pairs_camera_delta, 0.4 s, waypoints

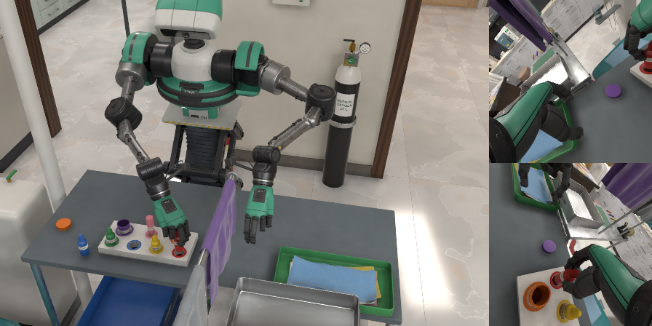R -194 218 1437, -1 81 59, 60 48 -64, 21, tips 14 28 124, 23 64 125, 7 64 125, -10 42 56, -22 41 51. L 26 193 1408, 0 81 58, 20 -57 80, 61, tips 15 -9 125, 23 -85 126, 6 -85 126, -10 -40 66, -21 -39 59. Base. Camera 1115, 1 -81 -59

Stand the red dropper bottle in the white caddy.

R: position x=+0 y=+6 z=+5 rotation rx=+0.0 ry=+0.1 rz=+0.0 grip=-14 thumb thumb_x=+1 thumb_y=+15 thumb_z=-4 index index_x=-1 index_y=-6 index_z=-2 middle middle_x=+0 middle_y=-8 middle_z=-3 ring ring_x=+0 ring_y=+0 ring_z=+0 little little_x=+0 little_y=+0 little_z=+0 | L: position x=-1 y=+0 z=-1 rotation rx=+0.1 ry=+0.1 rz=+0.3 grip=-1 thumb thumb_x=+0 thumb_y=-1 thumb_z=+0 index index_x=+0 index_y=+1 index_z=+0 middle middle_x=+0 middle_y=+0 middle_z=+0 ring ring_x=+0 ring_y=+0 ring_z=+0 little little_x=+0 little_y=+0 little_z=-1 | base forward=+0 left=+0 turn_left=+0.0
